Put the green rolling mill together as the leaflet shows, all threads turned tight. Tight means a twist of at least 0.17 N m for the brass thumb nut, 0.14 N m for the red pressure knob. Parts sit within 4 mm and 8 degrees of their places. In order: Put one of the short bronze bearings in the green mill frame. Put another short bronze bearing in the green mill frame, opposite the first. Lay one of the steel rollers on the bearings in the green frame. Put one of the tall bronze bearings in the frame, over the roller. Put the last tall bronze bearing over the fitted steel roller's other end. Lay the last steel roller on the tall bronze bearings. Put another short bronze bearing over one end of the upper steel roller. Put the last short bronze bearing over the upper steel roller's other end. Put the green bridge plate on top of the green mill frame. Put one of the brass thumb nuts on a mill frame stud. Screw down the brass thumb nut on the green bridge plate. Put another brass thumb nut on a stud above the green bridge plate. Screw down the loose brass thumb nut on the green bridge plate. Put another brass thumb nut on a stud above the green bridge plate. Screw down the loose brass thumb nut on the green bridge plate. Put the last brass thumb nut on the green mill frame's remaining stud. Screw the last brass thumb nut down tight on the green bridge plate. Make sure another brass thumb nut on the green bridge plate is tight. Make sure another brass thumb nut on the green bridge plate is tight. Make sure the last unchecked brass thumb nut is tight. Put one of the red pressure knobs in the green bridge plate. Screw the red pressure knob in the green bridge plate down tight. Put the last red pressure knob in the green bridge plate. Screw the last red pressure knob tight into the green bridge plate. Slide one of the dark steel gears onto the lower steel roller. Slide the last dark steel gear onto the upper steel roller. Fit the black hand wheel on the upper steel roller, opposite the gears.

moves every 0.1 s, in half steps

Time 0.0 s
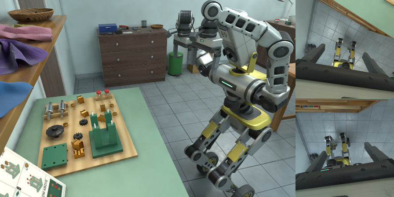C531 R546597516500600500454500589110e557566583 L555579442500600500454500589110e620554438

hold
R500496500 L500496500
R500486500e500486500 L500486500e500486500
R500472500e500470500 L500472500e502468499
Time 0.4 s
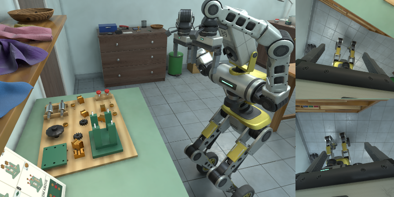C531 R546596516500600500454500589110e557565583 L555578442500600500454500589110e620553438

R500460500e500460500 L500460500e500460500
R500450500e502456496 L500450500e495460503
R500450500e502456496 L500450500e495462503
R500458500e500460500 L500458500e498462501
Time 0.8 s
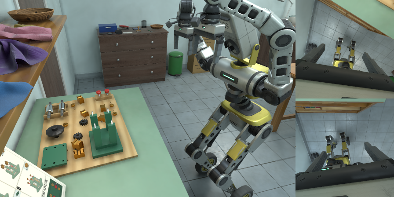C531 R546585516500600500454500589110e557556582 L555567442500600500454500589110e620544439

R500462500e500462500 L500462500e500460500
R500462500e500460500 L500462500e500460500
R500462500e500460500 L500462500e502460499
R500460500e500460500 L500460500e499460498
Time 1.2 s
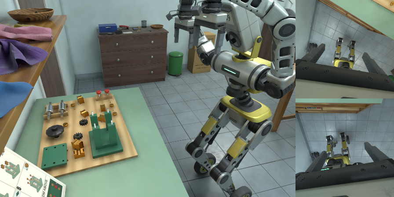C531 R546575516500600500454500589110e557547582 L555558442500600500454500589110e620536439

R500460500e500460500 L500460500e500460500
R500462500e498462501 L500462500e502460499
R500462500e498462501 L500462500e500460500
R500466500e499462503 L500466500e502460499
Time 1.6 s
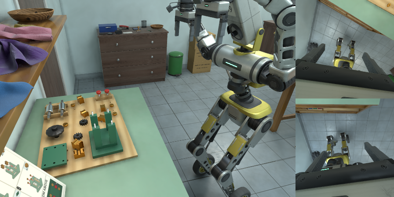C531 R546567516500600500454500589110e557538582 L555549442500600500454500589110e620527439

R500476500e498466504 L500476500e507462496
Le505478497
hold
hold
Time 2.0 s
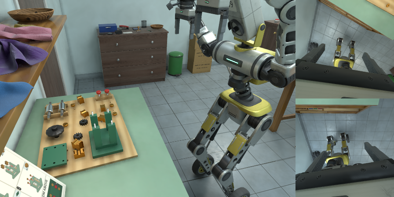C531 R546565516500600500454500589110e556534583 L555547442500600500454500589110e621522438

hold
hold
hold
R497498502500502500500
R492498507498504501500
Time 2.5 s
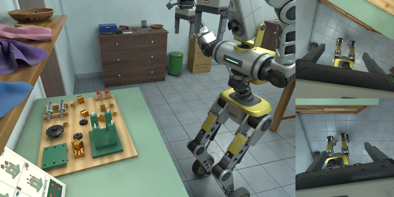C531 R546564516500600500455500589110e557534583 L555547442500600500454500589110e621522438

R488496512498508504500
R484496517498510504500e514500515
R479496522496514505500e517500520
R474494527494518506500e517504525
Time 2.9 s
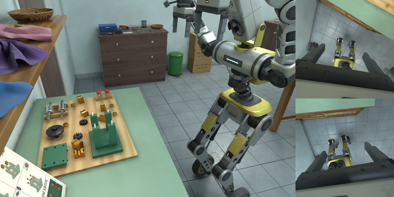C531 R542564520496600497463502593110e559535587 L555547442500600500454500589110e621522438

R471494534494520506500e519506528
R468494540494522506500e521510531
R465494547494524506500e523512533
R464496552492526507500e523516538
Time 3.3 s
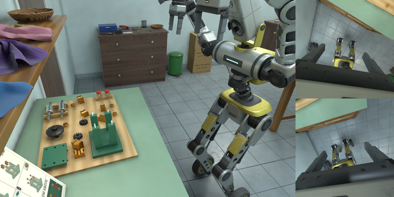C531 R535562528492599493478505597110e563537594 L555547442500600500454500589110e621522438

R463498558490526506500e525520541
R461502563490528506500e525524541
R462506568489530505500e525528541
R464510571488530503500e523534542
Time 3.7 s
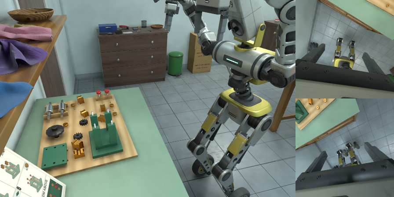C531 R526563544485598486502514599110e569542603 L555547442500600500454500589110e621522438

R465516573488530503500e521538541
R465524573488528500500e519542540
R467532572487528498500e516546537
R467538569486526497500e513550537
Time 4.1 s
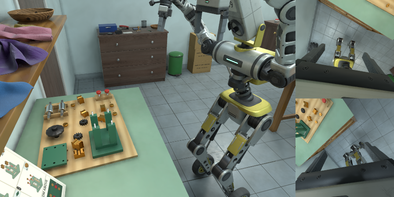C531 R518569560482596479523524594110e573552612 L555547442500600500454500589110e620522438

R467546562486524497500e508554533
R469554554488522496500e503556528
R471560545489520493500e496558524
R470564535490518492500e490558518
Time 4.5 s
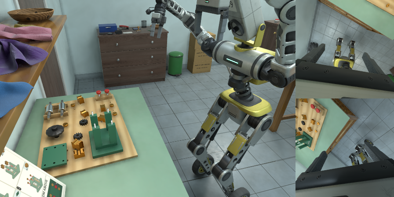C531 R511582572483594472539532586110e573565619 L555547442500600500454500589110e621522438

R470568523490514492500e484556512
R470568512492510491500e479554508
R471568502495506491500e473552502
R473568491498504492500e470546497
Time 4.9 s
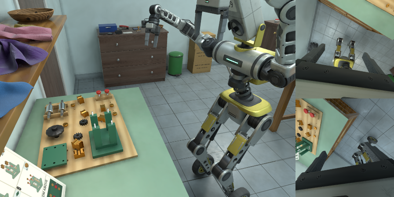C531 R505595574486594468547535581110e569578621 L555547442500600500454500589110e621522438

R471564480500502493500e465544493
R472560473501500495500e460536489
R473554467504498495500e461530486
R474548462505496497500e459524483
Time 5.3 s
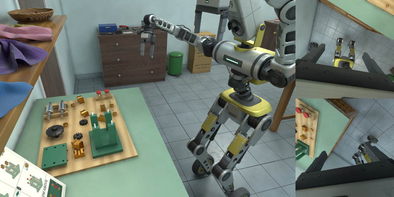C531 R499608568491595469548532582110e561586618 L555547442500600500454500589110e621522438

R477544458508494498500e459520478
R477536458510494501500e459514476
R478530460511492503500e462504476 Le503496498
R480524463514492503500e464496475 Le500502500
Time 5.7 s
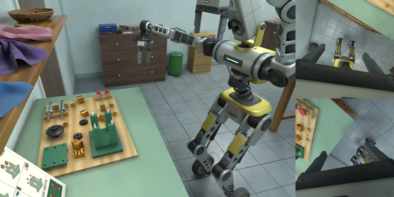C531 R493618558493597476544525586110e552589613 L555547442500600500454500589110e621521438

R477518462515492505500e462492472
R479514466516494507500e467488473 Le497504502
R482512474516494507500e473484474
R482504478517496508500e477482477
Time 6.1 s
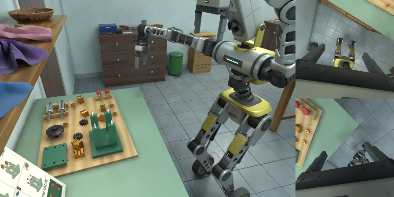C531 R489620551489599488539516591110e545587607 L555547442500600500454500589110e621522438

R484502482517496508500e480480479
R484500486515496510500e484480482
R484496489512496509500e488478484
R485494490512498509500e488480484
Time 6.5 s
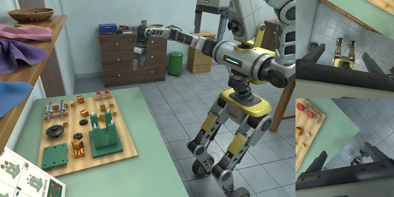C531 R485620548483598498535508593110e541582603 L555547442500600500454500589110e620522438

R485494495512498509500e488484484
R489496497511498507500e493482488
R490494499509498506500e494486490
R493494500508500505500e496490493
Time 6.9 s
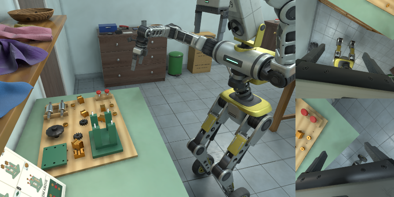C531 R483619547477597506534502594110e539578600 L555547442500600500454500589110e620522438

R494496501507500503500
R496496500504500502500
R497498499501500502500
hold
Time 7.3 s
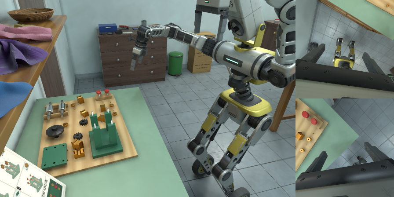C531 R482618547476597509534500594110e538577599 L555547442500600500454500589110e621522438

hold
hold
B504500500
B514500502
B527500504
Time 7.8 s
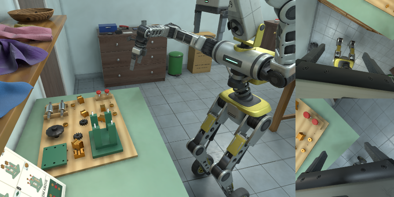C531 R480618546475597508534501594110e536577598 L553547441500600500454500589110e619522437

B539500505
B549500506
B556500507
B560501507
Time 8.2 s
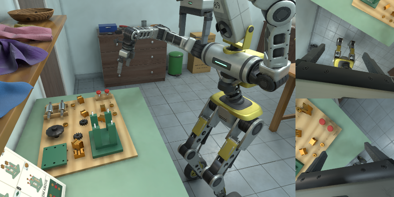C531 R461618534475597508532500595110e516577587 L536547430500600500452500588110e602522427

B560501507
B557500507
R501500502 B552500506
B543500505
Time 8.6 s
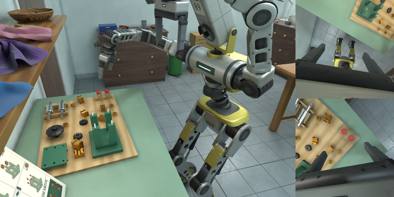C531 R437618518476597508530500595110e492577572 L515547416500600500450500587110e581522414

B532500504
B519500503
B507500502
B500500508
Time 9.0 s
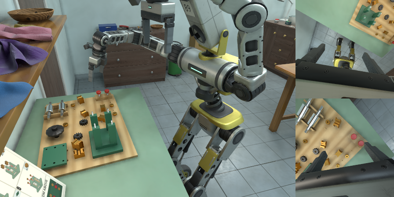C531 R428618511476597507529500596110e482577566 L507547410500600500449500586110e573522409

B499500520
R501500497 B500500533
B501500545
R501500497 L501500497 B501500555
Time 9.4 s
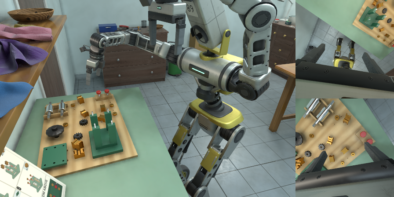C531 R427618497475597505520500598110e475577557 L514547404500600500442500581110e580522409

B500500563
R499500498 B500500569
R499500498 B500500573
B500500574
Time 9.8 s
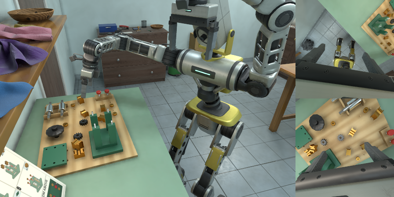C531 R426618469474597500502500600110e461577533 L529547393500600500428500569110e595522411

B500500572
B500500568
B500500562
B500500553
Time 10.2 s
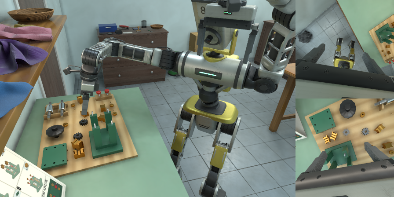C531 R433618432475597494478500598110e453577506 L552547383500600500413500550110e609522415

B500500543
R499500503 B500500531
B500500518
L498500501
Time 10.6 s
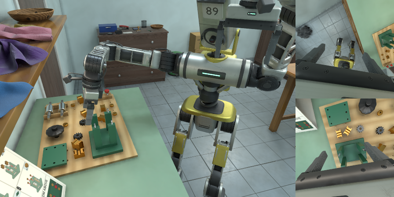C531 R439618418476597492468500595110e451577493 L562547381500600500409500541110e616522419

R499500503
L498500501
hold
hold
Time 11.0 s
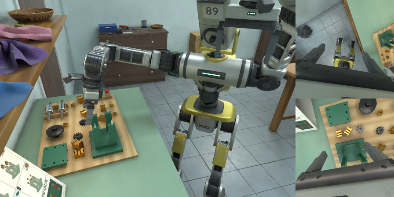C531 R439618418476597492468500595110e451577494 L561547381500600500409500541110e615522419

R494484513499508498500
R488472533500520496500
R474490565499534494500
R463520593499544494460
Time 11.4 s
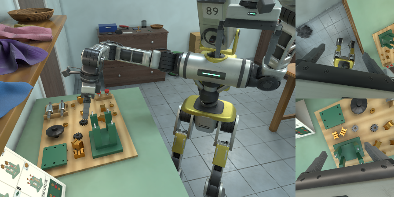C531 R436615426477597494483502598110e451579499 L561547381500600500409500541110e615522419

R457542606499548494460
R458552608499550494460
R460558604499552494462
R461560601501552495500
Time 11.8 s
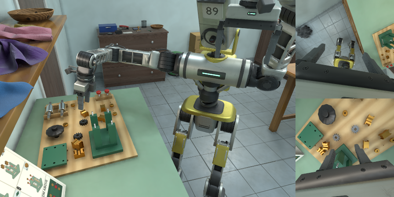C531 R427626450481598501521503598043e454589517 L561547381500600500409500541110e615522419

R459562602501550495500
R459562602501550497500
R462562598502550499500e529532548
R466562586503546498500
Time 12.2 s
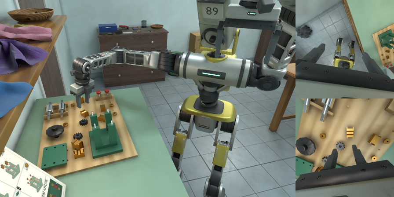C531 R419638470486599507553501585043e460596530 L561547381500600500409500541110e615521419

R475556560502532499500
R486544532503516501500
R494522513501506502500
R498506504
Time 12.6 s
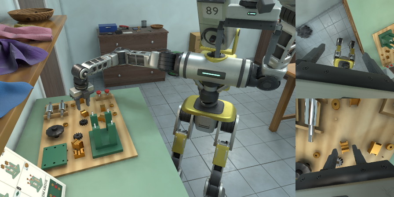C531 R414650481488599511570500572043e463598533 L561547381500600500409500541110e616521419

R500500500500500500500
hold
R499502498
R497516499
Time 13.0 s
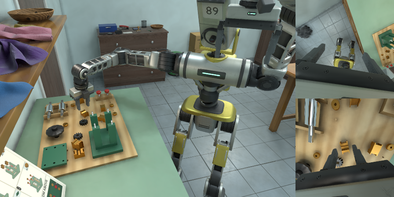C531 R414650481488599511570500572043e463598533 L561547381500600500409500541110e616521419

R497530502
R495534503
R495530503
R498518501
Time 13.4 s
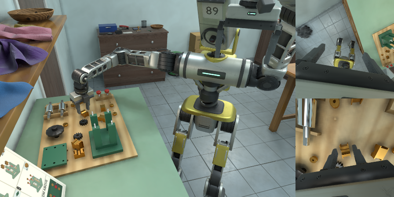C531 R413657482488599512570500572043e462597533 L561547381500600500409500541110e616521419

R500506500500500500460
R500500500500500500460
R500500500500500500464
hold
R500496500
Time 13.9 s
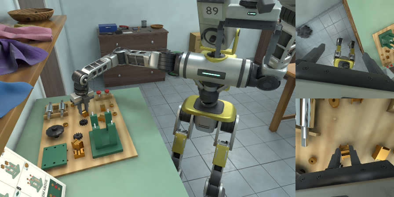C531 R413657482488599512570500572026e462597533 L561547381500600500409500541110e616521419

R502478496499510498500
R510454489497524499500e497504495
R525428471493548500500e494504490
R538412455492570498500
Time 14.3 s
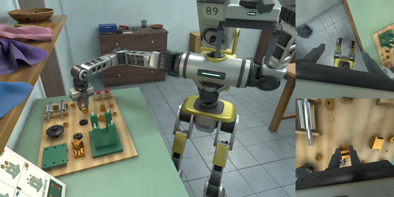C531 R416648479491599511583501556026e462598532 L561547381500600500409500541110e615522419

R544406445492582498500
R549408442495586499500
R551412438496586498500
R554416434497586495500
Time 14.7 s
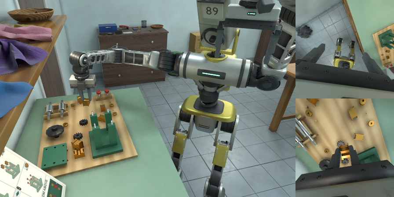C531 R426628466499600509600501495026e457592524 L561547381500600500409500541110e615522419

R559424431499586494500
R565434425501586495500
R568450419502586496500
R566472420504584495500e490458445
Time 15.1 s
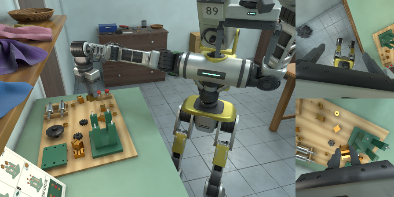C531 R440613449508599507576498435026e452584511 L561547381500600500409500541110e615521419

R555510433506574494500
R539540453504564495500
R522554475504548495500
R508548490503532498500
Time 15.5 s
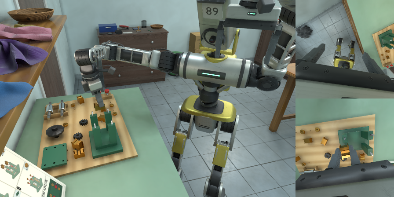C531 R449619439515599506538500407026e451581505 L561547381500600500409500541110e615522419

R502528499502518499500
R500510500
hold
hold
hold
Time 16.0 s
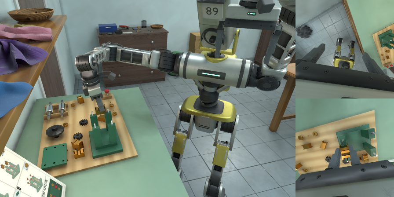C531 R450623438516599505530500405026e451582505 L561547381500600500409500541110e615522419

R500500500498500501500
R500502500
R500506500
R500510500
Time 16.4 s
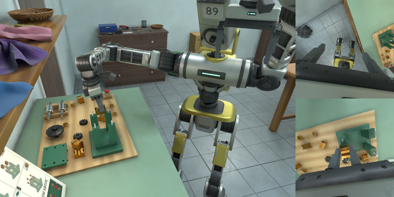C531 R450624438516599505530500405026e451583506 L561547381500600500409500541110e615522419

R500510500
R500510500
hold
R500498500
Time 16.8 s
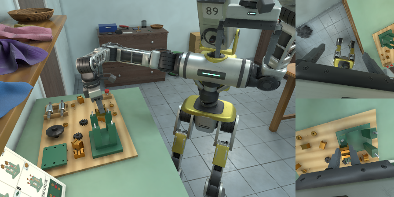C531 R449626438516599505530500405026e451583506 L561547381500600500409500541110e615522419

hold
hold
hold
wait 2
R500500500
